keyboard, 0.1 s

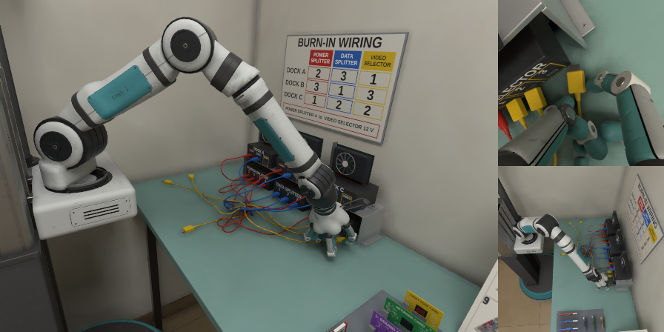R 280 485 698, 41 86 30, -69 51 -51, 39, tips 0 28 100, 23 -8 146, 16 22 108, -16 22 108, -15 -6 146. Base. Camera 1305, 2 36 93, 100 -6 0

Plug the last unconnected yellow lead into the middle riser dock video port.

> f3 q1 x1
